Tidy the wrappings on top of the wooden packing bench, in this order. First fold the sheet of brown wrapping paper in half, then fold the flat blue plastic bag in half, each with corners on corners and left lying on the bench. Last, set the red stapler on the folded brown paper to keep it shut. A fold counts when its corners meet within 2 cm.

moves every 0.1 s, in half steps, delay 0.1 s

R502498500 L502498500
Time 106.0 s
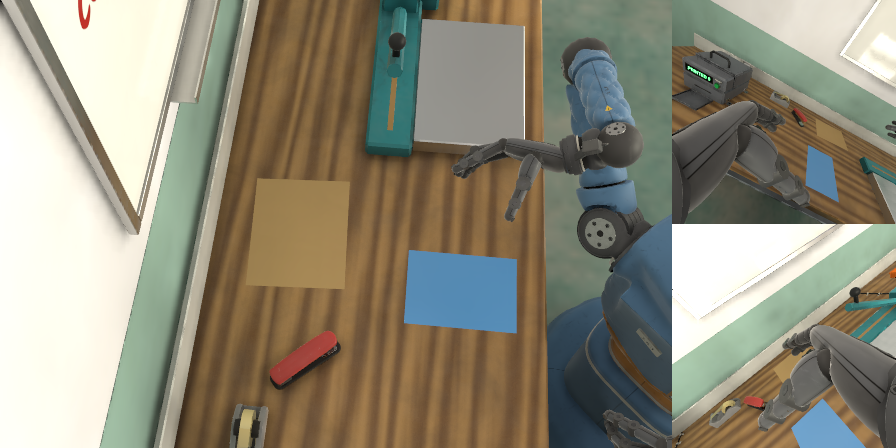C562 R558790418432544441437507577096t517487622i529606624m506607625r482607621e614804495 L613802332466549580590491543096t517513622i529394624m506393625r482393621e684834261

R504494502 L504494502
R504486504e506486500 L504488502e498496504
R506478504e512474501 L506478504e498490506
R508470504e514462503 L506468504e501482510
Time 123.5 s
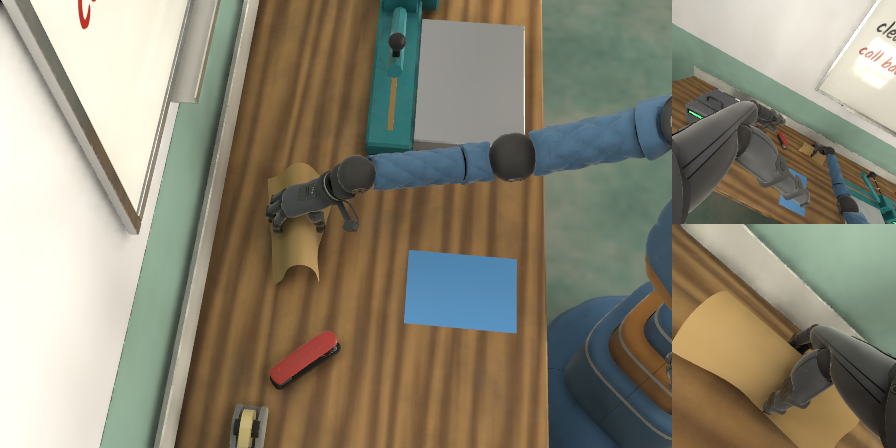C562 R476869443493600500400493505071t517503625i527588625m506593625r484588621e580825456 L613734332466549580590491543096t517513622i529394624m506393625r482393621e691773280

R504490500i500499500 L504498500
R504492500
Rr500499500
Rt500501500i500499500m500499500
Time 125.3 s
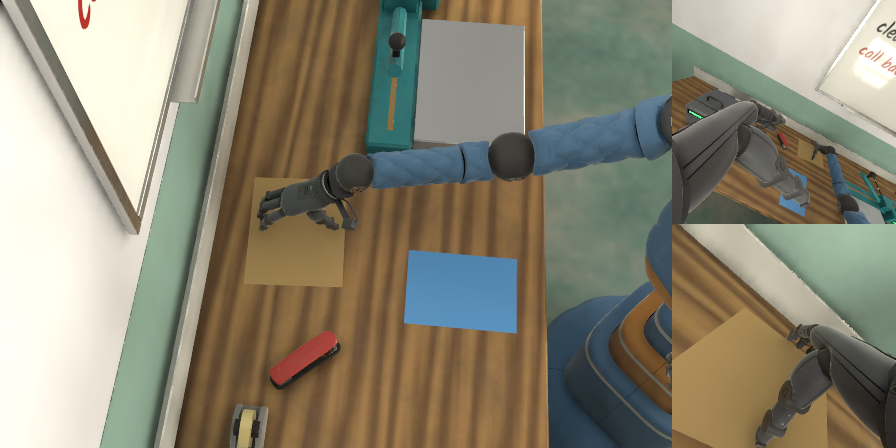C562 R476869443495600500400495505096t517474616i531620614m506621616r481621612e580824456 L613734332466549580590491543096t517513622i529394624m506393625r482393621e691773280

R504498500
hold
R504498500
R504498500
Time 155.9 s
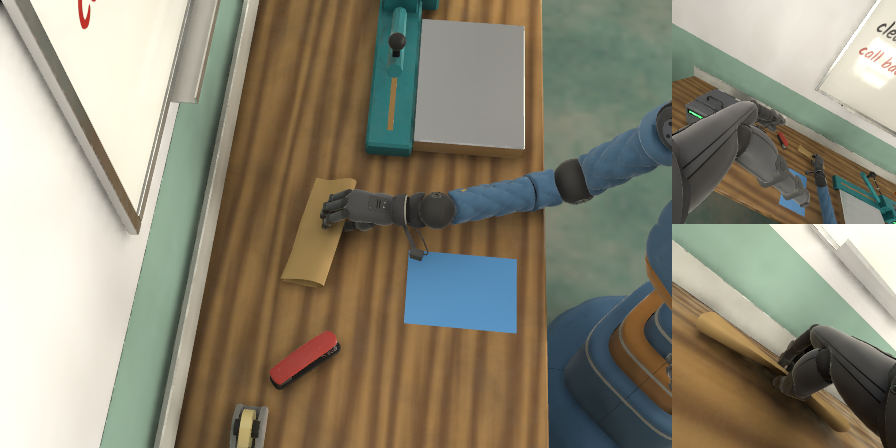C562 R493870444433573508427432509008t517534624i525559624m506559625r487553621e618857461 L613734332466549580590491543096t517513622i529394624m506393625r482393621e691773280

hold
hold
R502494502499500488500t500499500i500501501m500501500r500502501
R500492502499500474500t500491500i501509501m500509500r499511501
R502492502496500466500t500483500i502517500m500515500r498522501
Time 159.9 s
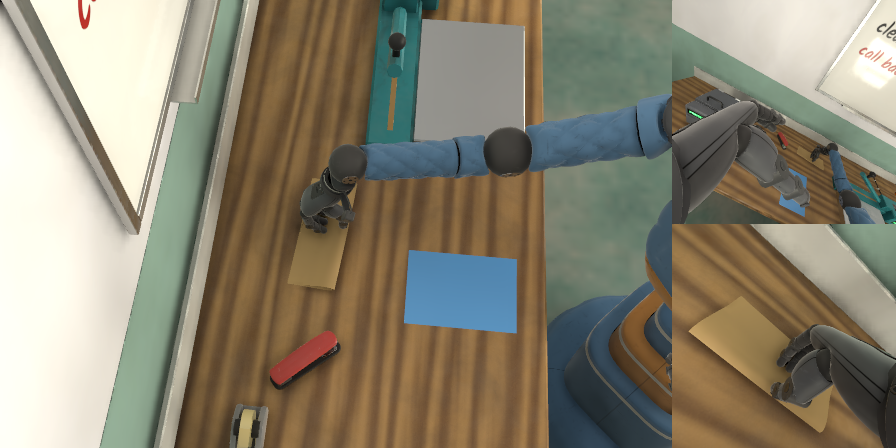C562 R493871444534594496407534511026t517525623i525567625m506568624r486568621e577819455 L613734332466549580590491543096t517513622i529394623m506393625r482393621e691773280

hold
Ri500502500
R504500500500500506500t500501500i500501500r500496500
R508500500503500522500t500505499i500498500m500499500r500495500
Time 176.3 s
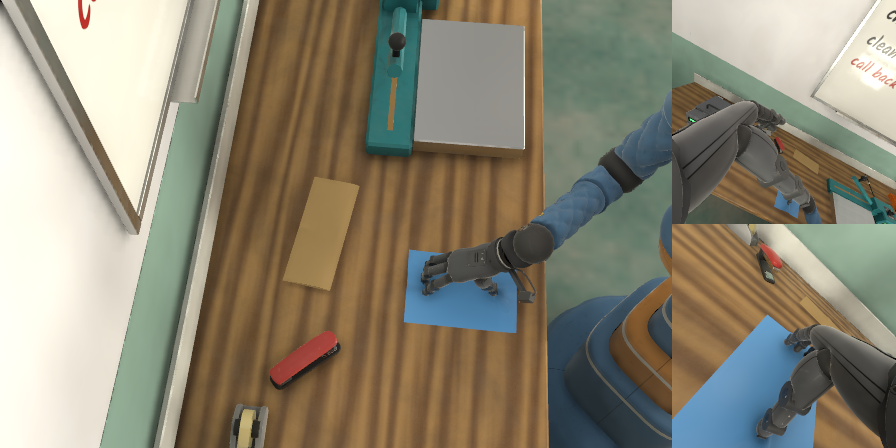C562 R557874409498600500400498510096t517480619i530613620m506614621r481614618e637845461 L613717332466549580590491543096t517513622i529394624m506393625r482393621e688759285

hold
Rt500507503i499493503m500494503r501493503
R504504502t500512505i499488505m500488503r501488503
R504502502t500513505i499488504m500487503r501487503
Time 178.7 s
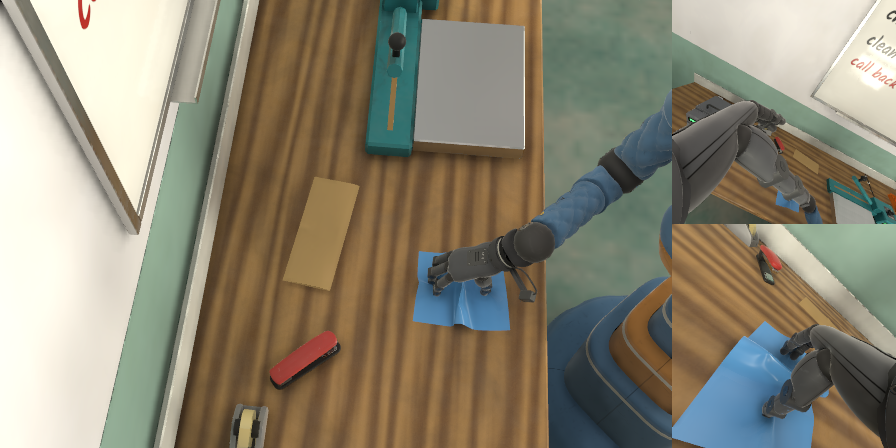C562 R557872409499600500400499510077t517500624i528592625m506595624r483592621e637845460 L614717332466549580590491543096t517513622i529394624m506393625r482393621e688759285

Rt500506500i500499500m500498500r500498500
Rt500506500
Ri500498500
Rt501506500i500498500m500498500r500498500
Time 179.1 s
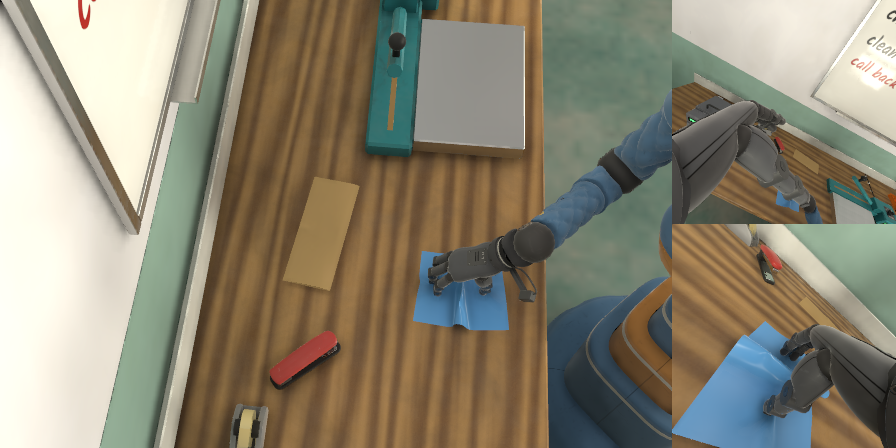C562 R557872409499600500400499510073t516503624i528591625m506593624r484590621e637845460 L613717332466549580590491543096t517513622i529394623m506393625r482393621e688759285

Rt501506500i500498500m500497500r500498500
Rt501506500i500498500r500497500
Rt500506500i500497500m500497500r500497500
Rt500506500i500497500m500497500r500497500
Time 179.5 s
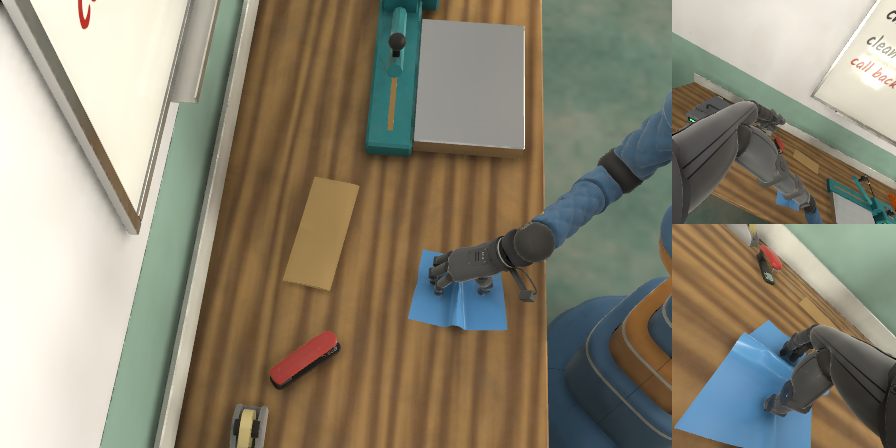C562 R557872409499600499400499510067t517506624i527588625m506590624r484587621e637845460 L613717332466549580590491543096t517513622i529394624m506393625r482393621e688759285

Rt500507500i500496500m500497500r500497500
Rt501508500i500496500m500497500r500497500
Rt501508500i500496500m500497500r500497500
R502502504502500504500t501509500i500496500m500496500r500496500
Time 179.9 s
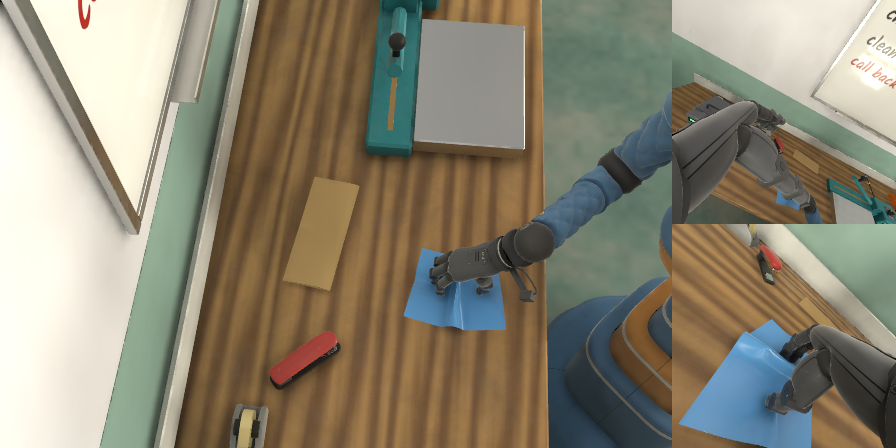C562 R557872409499600499400499510059t517510624i527583625m506587624r484583621e637845460 L614717332466549580590491543096t517513622i529394624m506393625r482393621e688759285

Rt501509500i500496500m500496500r500496500
Rt500508499i500496499m500495499r500496500
R500502502t500508499i500495499m500495500r500495500
Rt500508499i500495499m500495500r500495500
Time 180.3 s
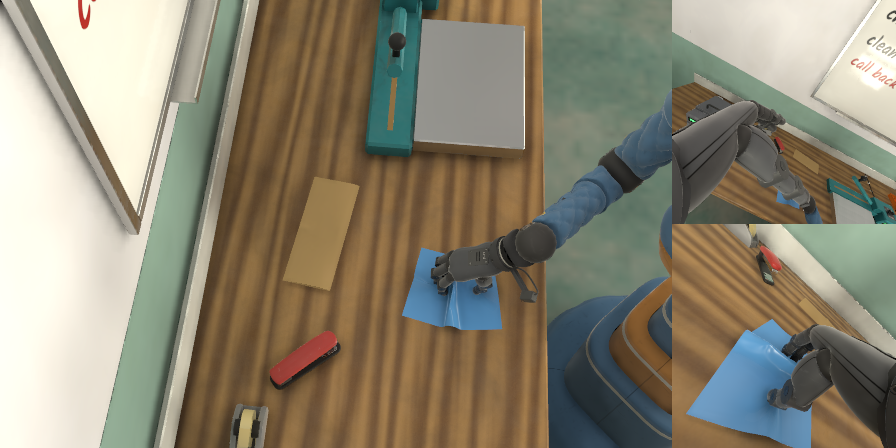C562 R557872409498600500400498510046t517517623i526578624m506581624r485578621e637845460 L613717332466549580590491543096t517513622i529394623m506393625r482393621e688759285

Rt501507499i500496500m500495500r500495500
Rt501506500i500496500m500495500r500495500
Rr500496500
Rt500502500r500496500
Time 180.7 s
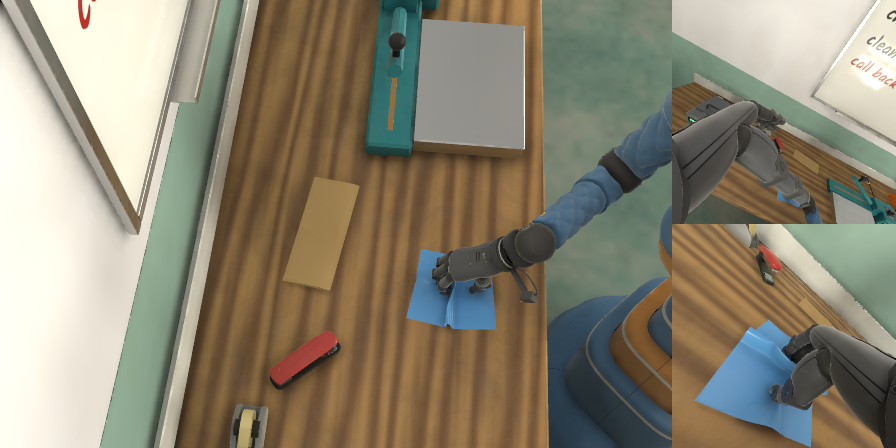C562 R557872409498600500400497510034t517523623i526573624m506575624r485572621e637845460 L613717332466549580590491543096t517513622i529394624m506393625r482393621e688759285

Rt500501500i500499500m500498500r500496500
Rt500499500
hold
Rr500499500
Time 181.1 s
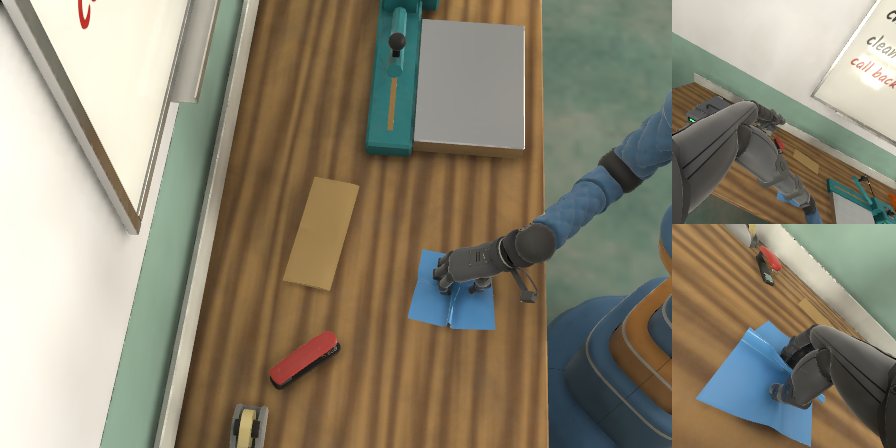C562 R557872409497600500400497510033t517523623i526572624m506573624r486568621e637845460 L613717332466549580590491543096t517513622i529394623m506393625r482393621e688759285

hold
R500502502t500503500i500498500m500498500
R498500502t500506500i500496500
R494500502t500507499m500498500
R492500502t500506499i500496500m500497500r500498500
Rt500503500r500497500
Rt500500501i500499500r500497500
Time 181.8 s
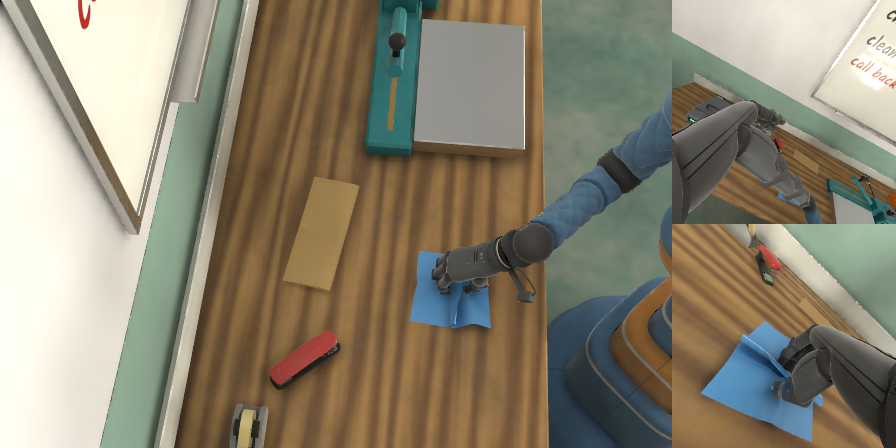C562 R556872409498600500400497510023t517529622i525567624m506570624r486567621e636845460 L613717332466549580590491543096t517513622i529394623m506393625r482393621e688759285

R500500502m500499500r500497500
Rm500499500
Rt500499500r500498500
Rm500499500
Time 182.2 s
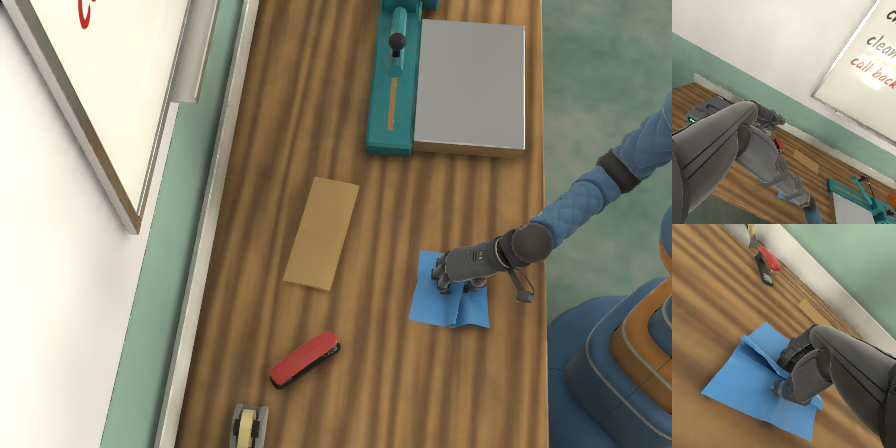C562 R556872409497600500400497510022t517529623i525567624m506568624r486563621e636845460 L613717332466549580590491543096t517513622i529394624m506393625r482393621e688759285

Rt500498500
hold
R502500502t500500501i500499500
R502496502500500498500t500504500i500497500m500498500
R500494502t500505499
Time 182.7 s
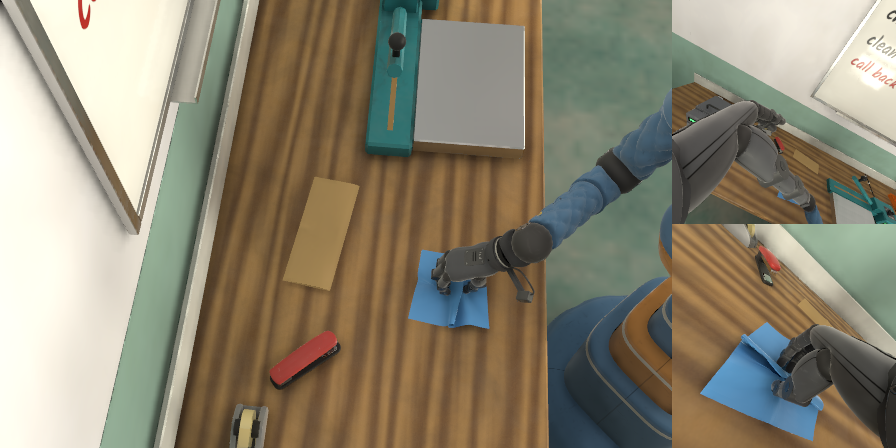C562 R556872409498600500400498510020t517530623i525566624m506567624r486562621e636845460 L613717332466549580590491543096t517513622i529394623m506393625r482393621e688759285

R498494502t500505499i500496500m500497500r500498500
R500494502t500504499i500497499
Rm500498500r500498500
Rt500502500i500498500m500498500r500498500
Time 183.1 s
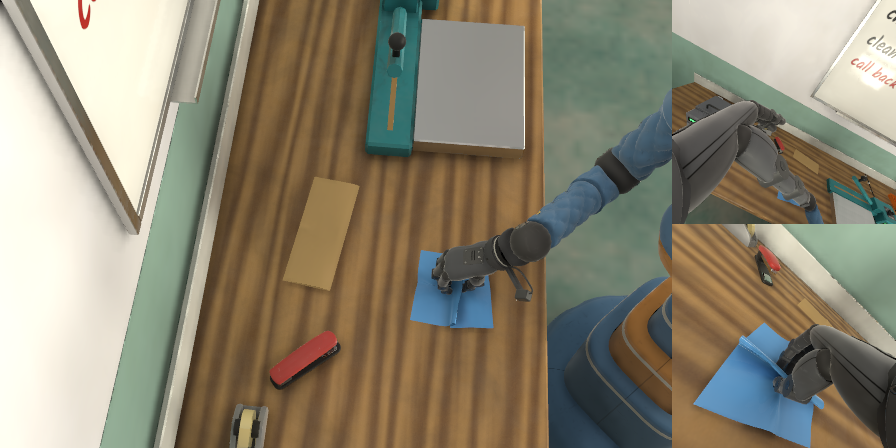C562 R555872409498600500400498510012t517535622i525561623m506564624r486561621e636845460 L613717332466549580590491543096t517513622i529394623m506393625r482393621e688759285

R500498502i500499500
Rt500502500
Rt500502500i500498500m500498500r500498500
hold
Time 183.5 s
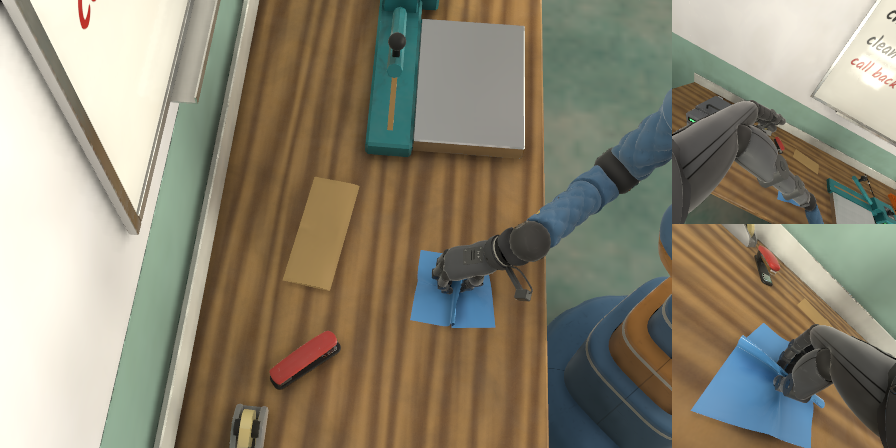C562 R555872409498600500400498510008t517537622i525560624m506562624r486559621e635844460 L613717332466549580590491543096t517513622i529394623m506393625r482393621e688759285

Rt500503499i500497499m500498499
Rt501508498i500495499m500496499r500498500
Ri500495499
Rt501506498
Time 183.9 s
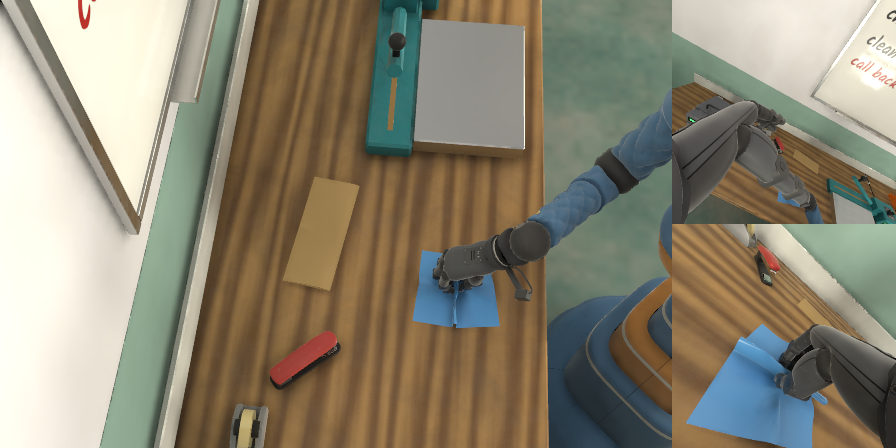C562 R555872409498600500400498510000t518542621i524556623m506559623r487557621e635844460 L613717332466549580590491543096t517513622i529394623m506393625r482393621e688759285

Rt500505498i500496499m500498500r500498500
R502496500
Rm500498500e492500502
Rt501505499i500495499r500499500
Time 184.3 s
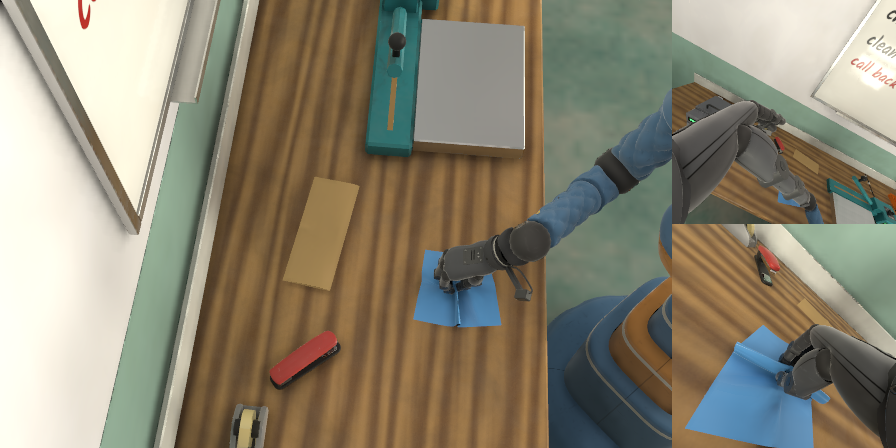C562 R555871409498600500400498510000t517543620i524556623m506556623r487555621e635844460 L613717332466549580590491543096t517513622i529394624m506393625r482393621e688759285

hold
Rt501506498r500499500
Ri500494498m500498500r500498500
Rt501507498
hold
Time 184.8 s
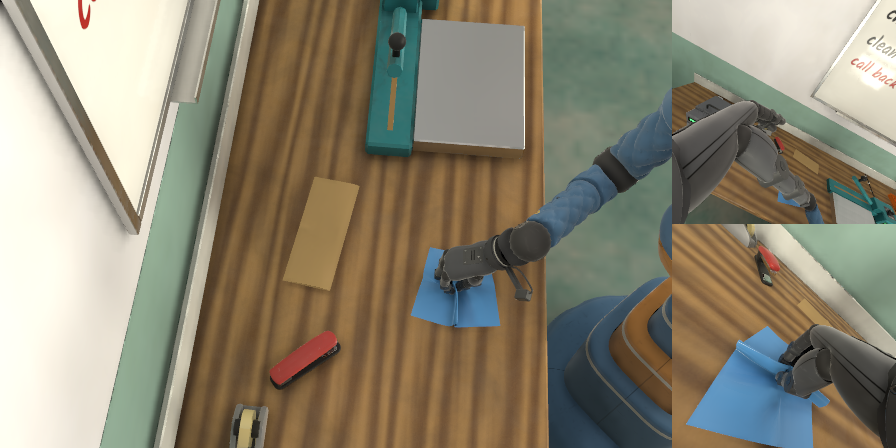C562 R555871409498600500400498510000t517543621i524556624m506555623r487553621e635845461 L613717332466549580590491543096t517513622i529394624m506393625r482393621e688759285

Ri499493498r500499500
Rm500498499
Rt501507497r500499500
R502494502t501508497
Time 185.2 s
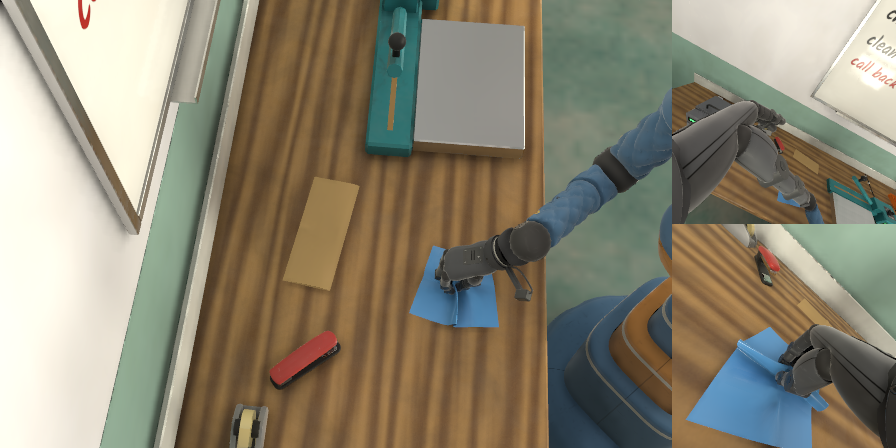C562 R555871409498600500400498510000t517543621i524556624m506555624r487552621e635844461 L613717332466549580590491543096t517513622i529394624m506393625r482393621e688759285

R500482502
R496468500500500502500
R494464500500500504500
R492464502500500504500
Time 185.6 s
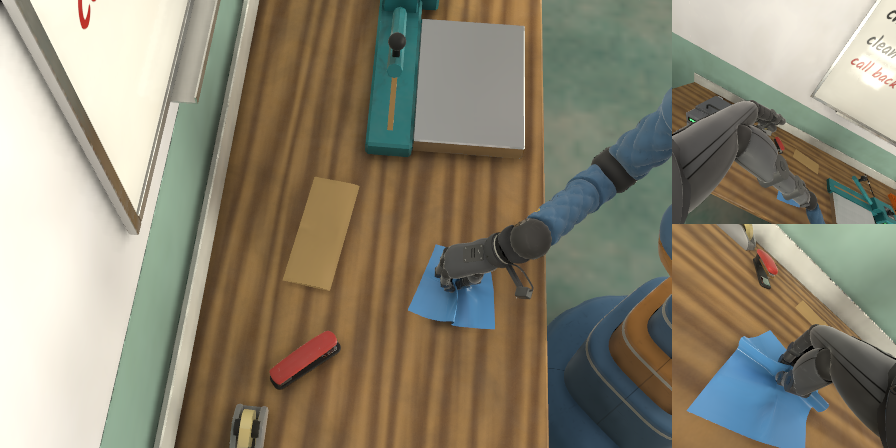C562 R554867409497600500400497510000t517543621i524556624m506555624r487551621e633844460 L613717332466549580590491543096t517513622i529394624m506393625r482393621e688759285

R488462503500500506500
R484462503501500510500
R478462503501500514500
R474462503501500516500
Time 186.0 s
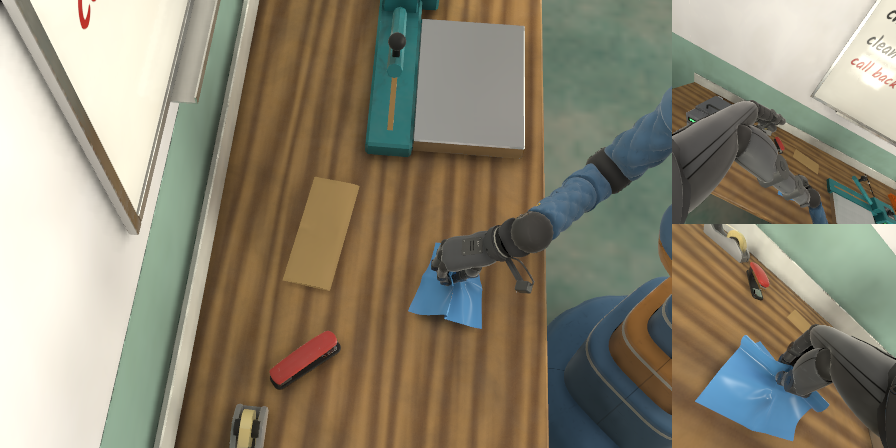C562 R551860410491600501401491510000t517543621i524556624m506555624r487551621e630843460 L613717332466549580590491543096t517513622i529394624m506393625r482393621e688759285

R474464503501500516500
R474466503501500514500
R476466503501500514500
R480470503503500512500
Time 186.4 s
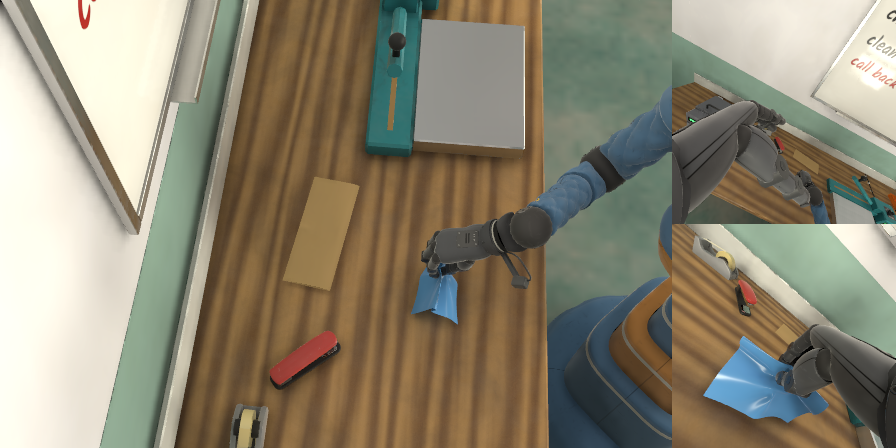C562 R544852410480598502402480509000t517543621i524556624m506555624r487551621e627842460 L613717332466549580590491543096t517513622i529394624m506393625r482393621e688759285

R490484501500500508500
hold
R504498502
hold
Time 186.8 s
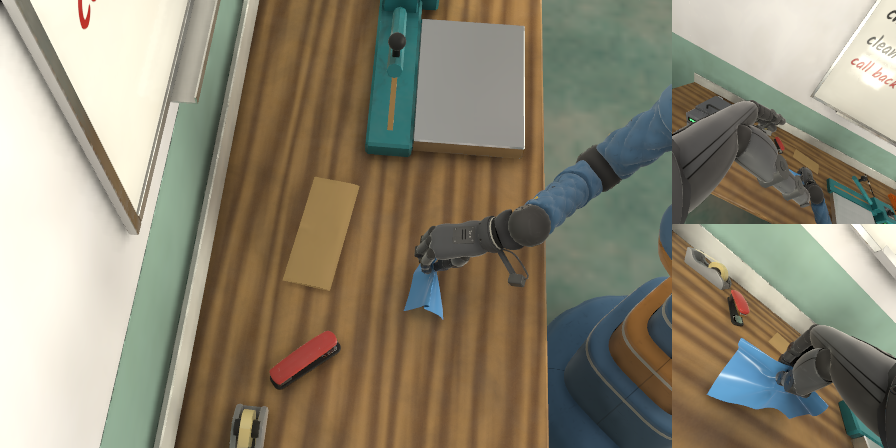C562 R542849410475597502404475509000t517543621i524556624m506555624r487551621e626842460 L613717332466549580590491543096t517513622i529394624m506393625r482393621e688759285

hold
hold
hold
hold
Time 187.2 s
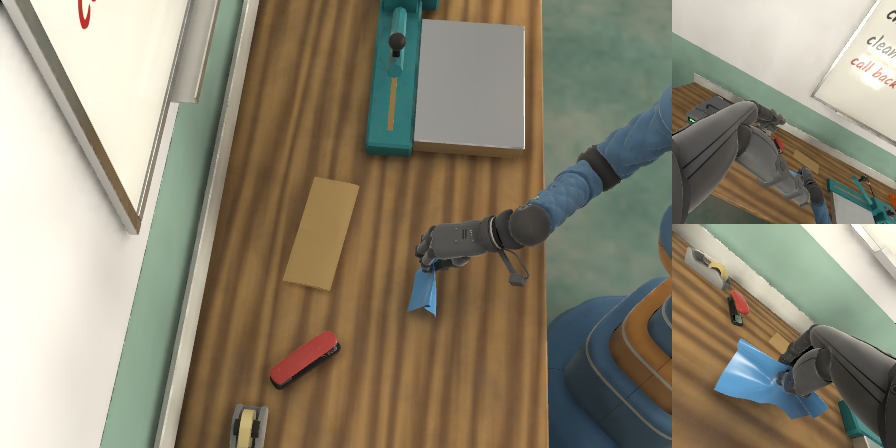C562 R542849410475597502404475509000t517543621i524556624m506555624r487551621e626842460 L613717332466549580590491543096t517513622i529394624m506393625r482393621e688759285

hold
hold
hold
hold
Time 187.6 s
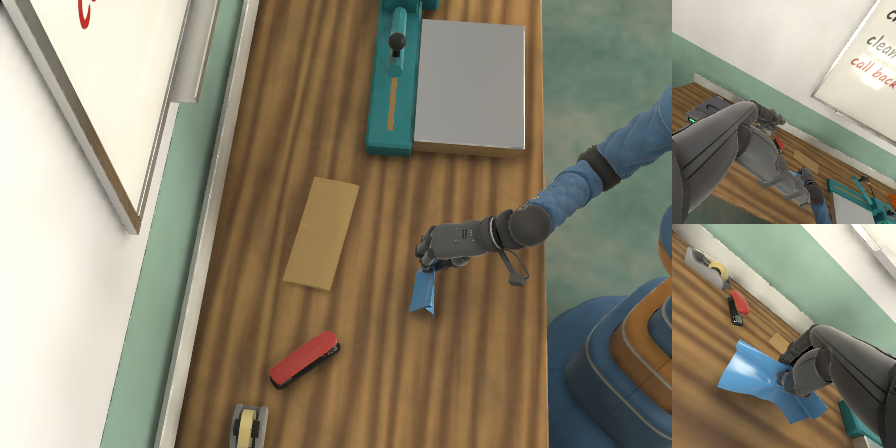C562 R542849410476597502404475509000t517543621i524556624m506555624r487551621e626842460 L613717332466549580590491543096t517513622i529394624m506393625r482393621e688759285

hold
hold
hold
hold
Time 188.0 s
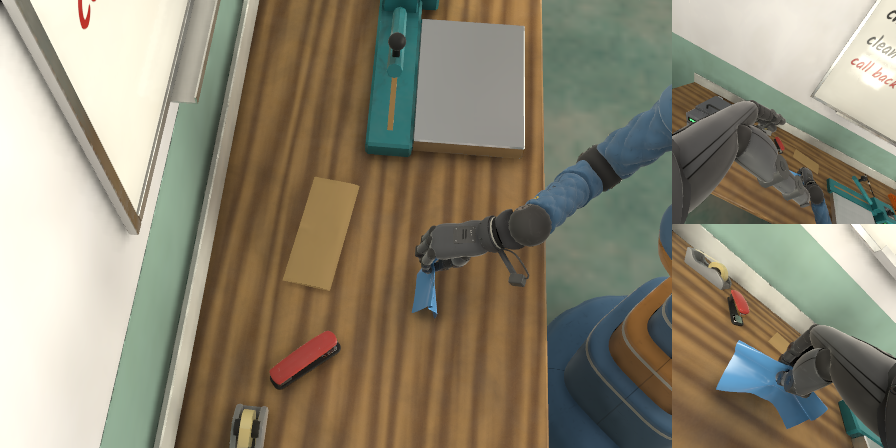C562 R542849410476597502404475509000t517543621i524556624m506555624r487551621e626842460 L613717332466549580590491543096t517513622i529394624m506393625r482393621e688759285

hold
hold
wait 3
R502500500502500506500
R504504500503500514500
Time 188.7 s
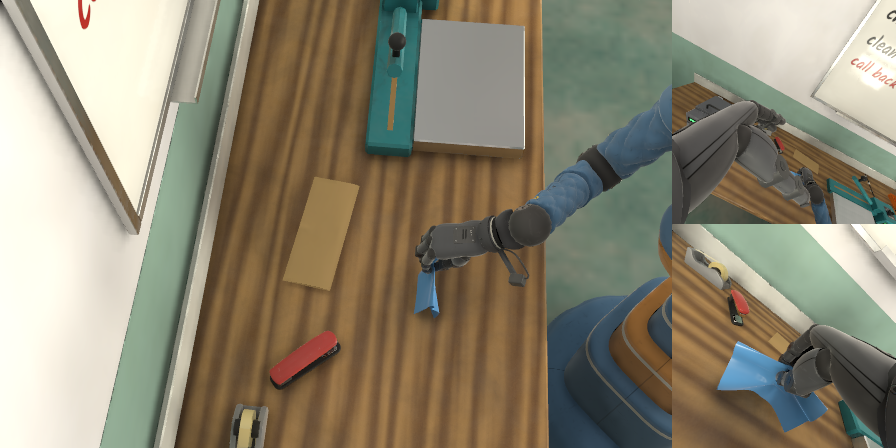C562 R542849410475597502404475509000t517543621i524556624m506555624r487551621e626842460 L613717332466549580590491543096t517513622i529394624m506393625r482393621e688759285

R506506500501500518500e517502517
R506504502501500520500
R504504502501500520500
R504508500501500518500
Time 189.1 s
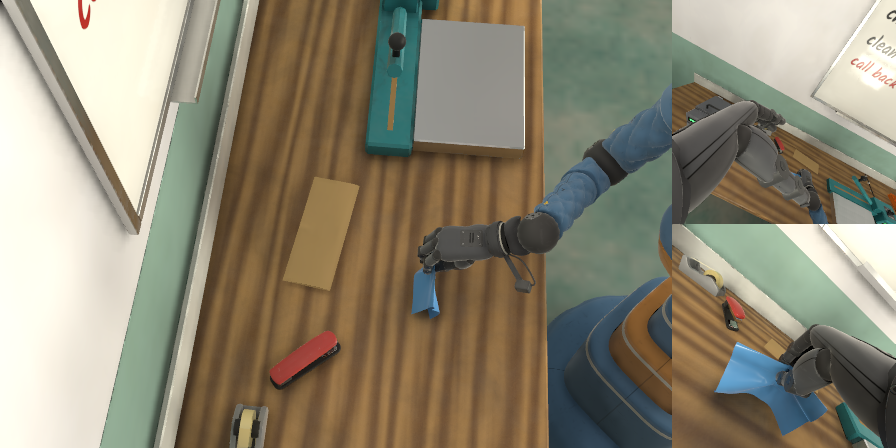C562 R542851411460592504409460509000t517543621i524556624m506555624r487551621e631843464 L613717332466549580590491543096t517513622i529394624m506393625r482393621e688759285

R506508500501500518500
R508510500501500520500
R510514501501500520500
R510516501501500518500
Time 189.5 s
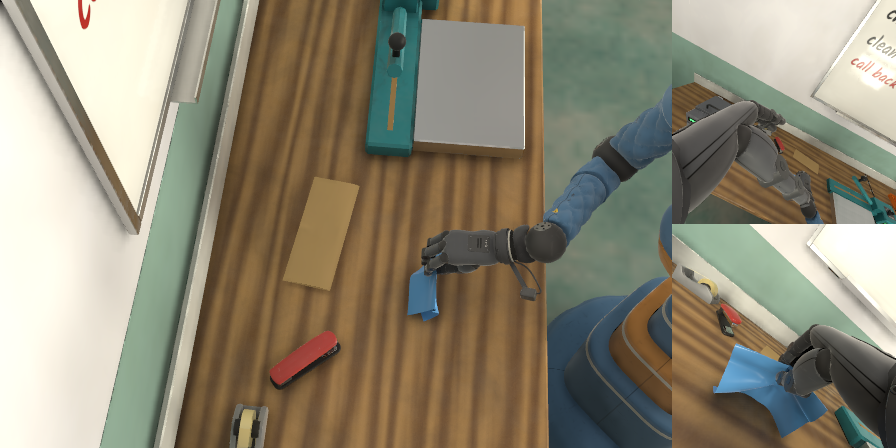C562 R543854410448585505415447508000t517543621i524556624m506555624r487551621e637844467 L613717332466549580590491543096t517513622i529394623m506393625r482393621e688759285

R512518499501502516500
R514518499501500518500i499493497
R520522499503500518500
R522524499503500516500
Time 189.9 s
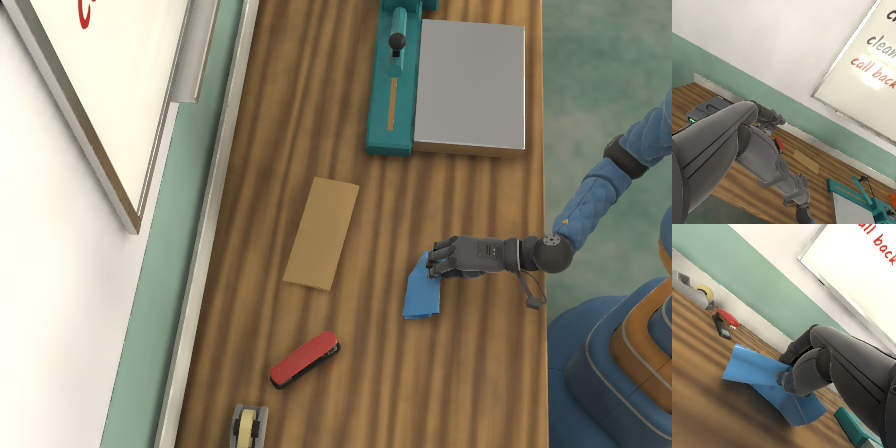C562 R545858410437577506423437508000t517543621i524556624m506555624r487551621e643844468 L613717332466549580590491543096t517513622i529394623m506393625r482393621e688759285

R524524499501500512500
R526522499500500508500
R528520498
R528520498
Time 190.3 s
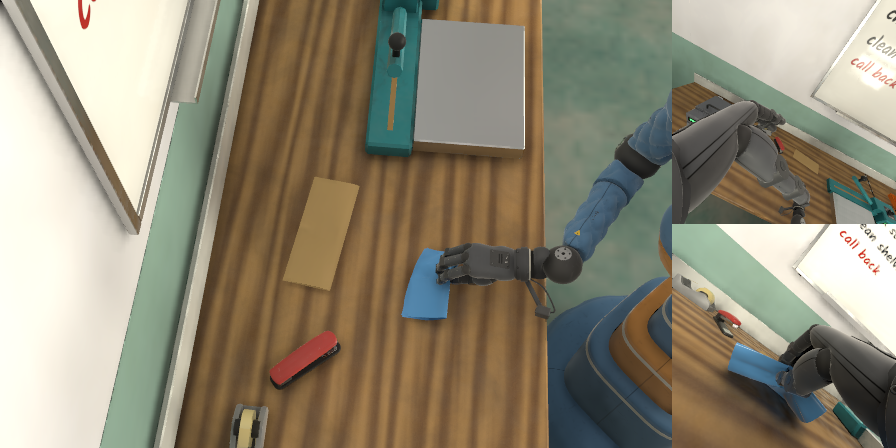C562 R550863410432573507427432507000t517543621i524556624m506555624r487551621e648845469 L613717332466549580590491543096t517513622i529394624m506393625r482393621e688759285

R528520498
R526520499e510498503
R526520499e506498506
R524516499e501498510
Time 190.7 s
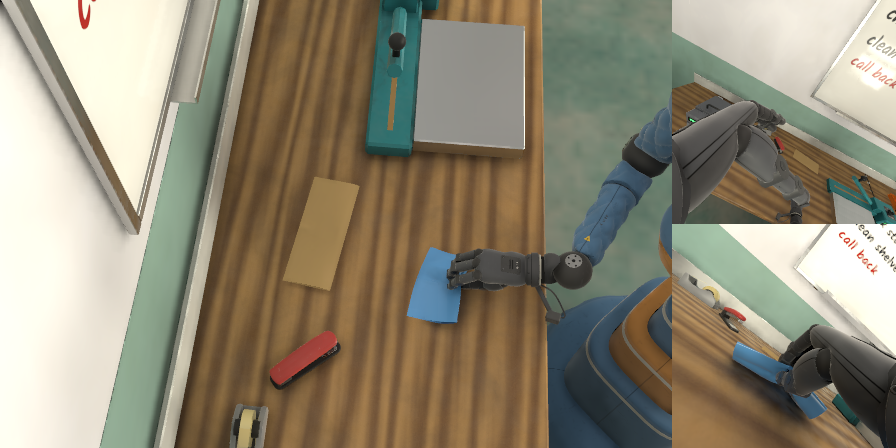C562 R556868409432573507427432507000t517543621i524556624m506555624r487551621e651844469 L613717332466549580590491543096t517513622i529394623m506393625r482393621e688759285

R516510501e496500508
hold
hold
hold
R504496500497500490500t501505498i500495498m500500499r500502500
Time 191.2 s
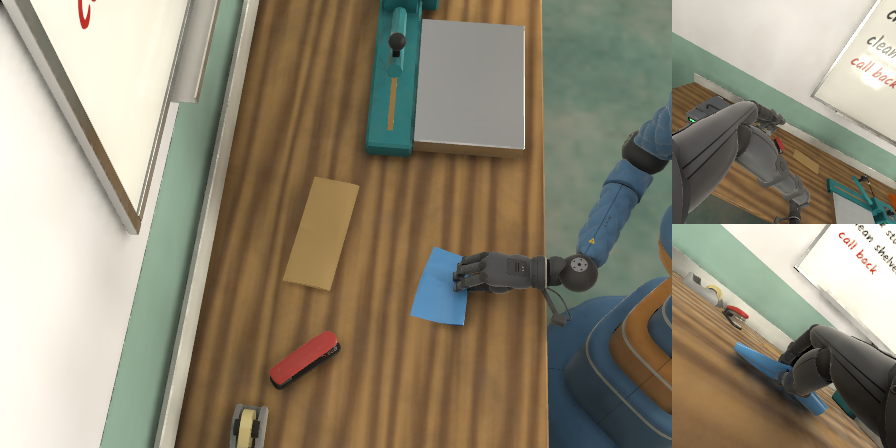C562 R558870409432573507427432507000t517543621i524556624m506555624r487551621e651844471 L613717332466549580590491543096t517513622i529394623m506393625r482393621e688759285

R506498500497500480500t500491501i501507500m500510501r499513501
R506498502498500472500t500476502i502519501m500521501r498523501
R506496502498500466500t500472502i502522501m500518501r498524500
R506496500496500464500m500515500
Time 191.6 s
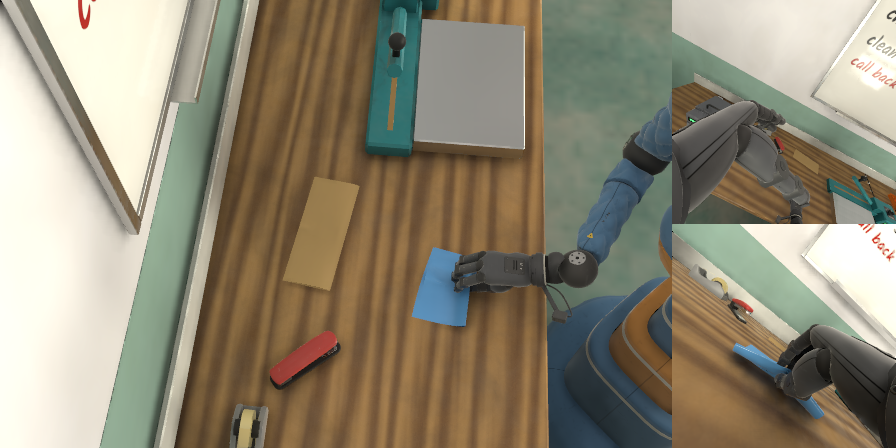C562 R559870409445583506417445508022t517530623i525568625m506569625r486568622e651845469 L613717332466549580590491543096t517513622i529394624m506393625r482393621e688759285

R506500500496500464500t500484501i501507500
R506504502498500462500t499486501m500504500
R506504502498500462500t499486501
R508506502498500466500t499487500
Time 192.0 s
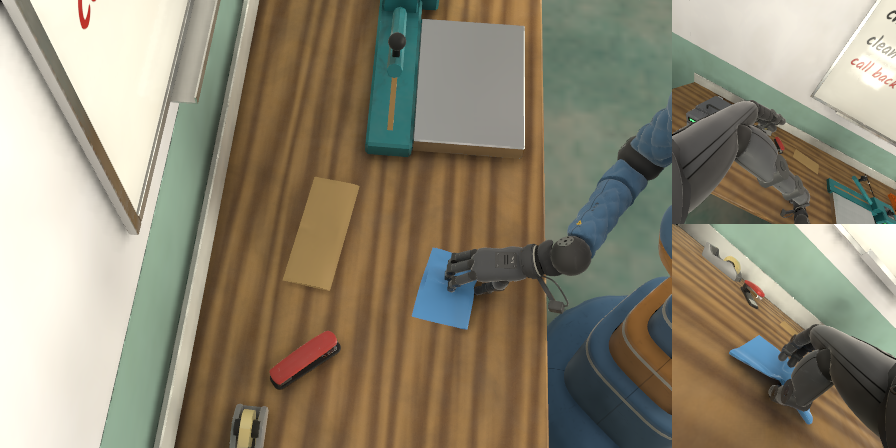C562 R561870408470595503405470510045t517518623i526579625m506579624r485579621e646845466 L613717332466549580590491543096t517513622i529394623m506393625r482393621e688759285

R508506502498500468500
R508506502496500472500t500492500e473498487
R508502502497500476500t500496500
R504500502499500484500t500499500
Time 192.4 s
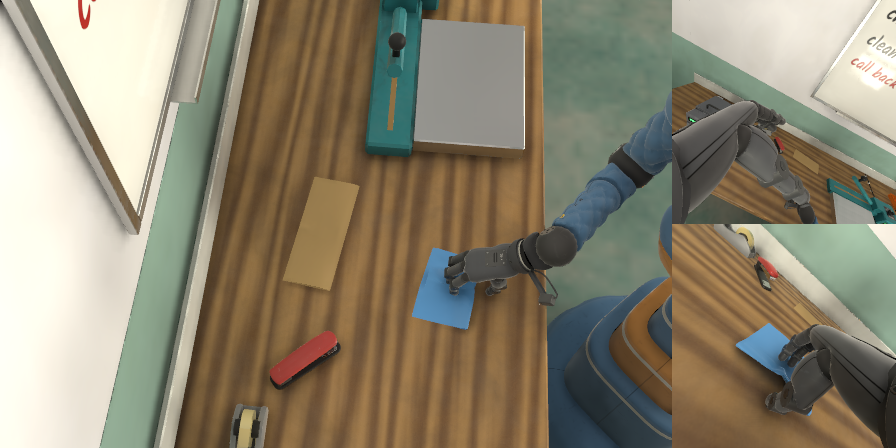C562 R563872408493600500401493510056t517507623i526579625m506579624r485579621e641845463 L613717332466549580590491543096t517513622i529394624m506393625r482393621e688759285

R502500502499500490500t500506500
Rt500507500
Rt500506500
hold
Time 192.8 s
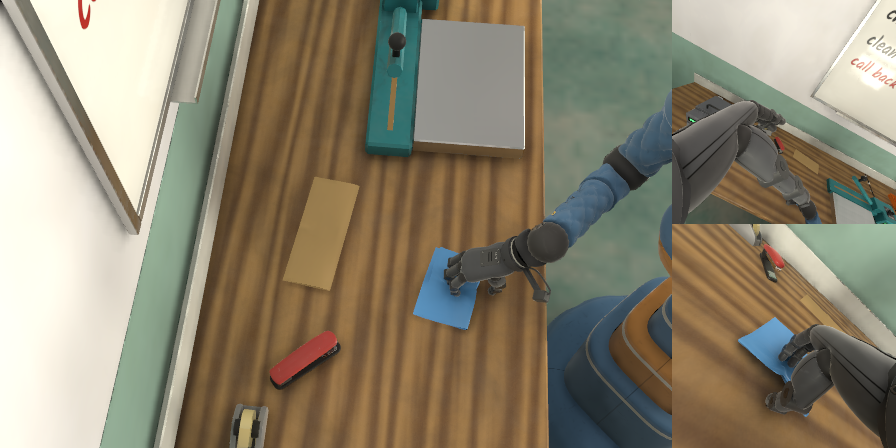C562 R564872408500600500400500510051t517512623i526579625m506579624r485579621e640845462 L613717332466549580590491543096t517513622i529394623m506393625r482393621e688759285

hold
R500484500
R498470500
R494462498
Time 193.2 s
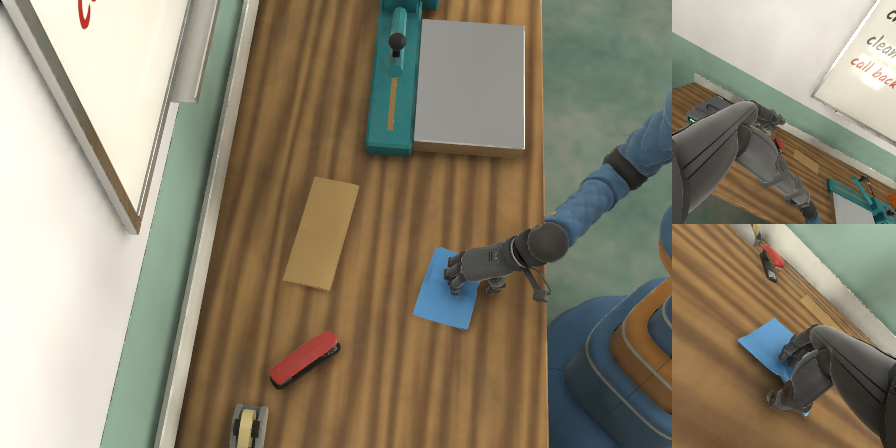C562 R563870408499600500400499510049t517513623i526579625m506579624r485579621e639845461 L613717332466549580590491543096t517513622i529394623m506393625r482393621e688759285

R488462497
R482460493
R477458489
R477460489
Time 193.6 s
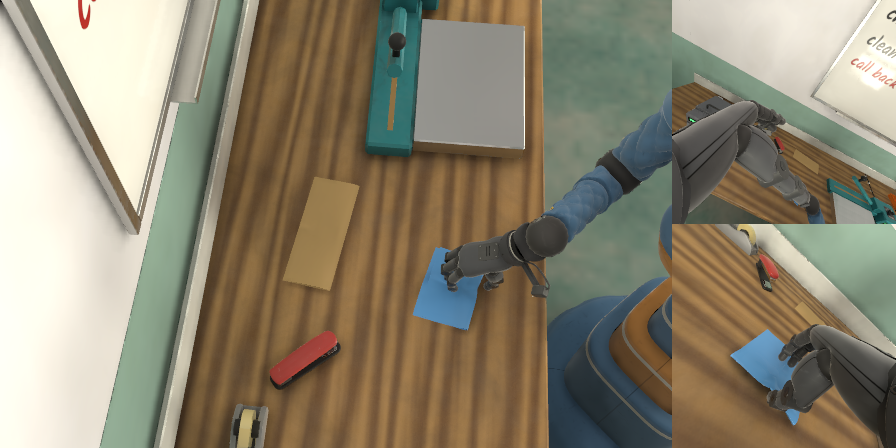C562 R560862407499600500400499510049t517513623i526579625m506579624r485579621e633844457 L613717332466549580590491543096t517513622i529394623m506393625r482393621e688759285

R483468491
R492482496
R498492500
hold
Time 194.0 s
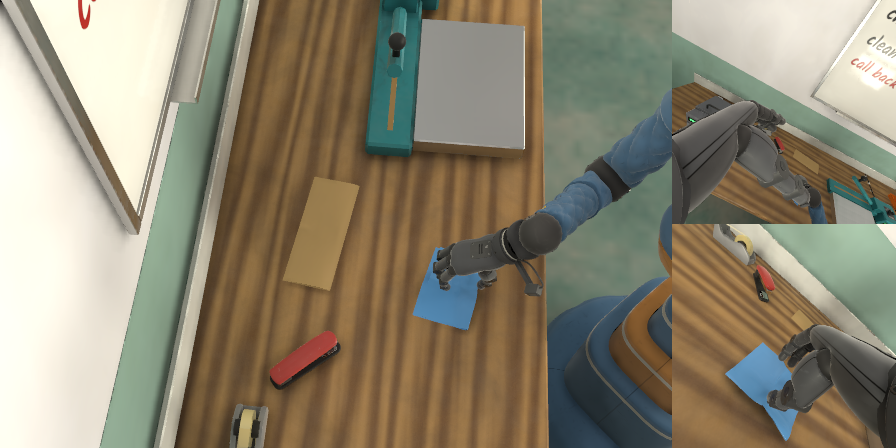C562 R556857405500600500400500510049t517513623i526579625m506579624r485579621e629844455 L613717332466549580590491543096t517513622i529394623m506393625r482393621e688759285

hold
R512502501500508496500
R522506503500514492500
R530508502497516490500e502500498
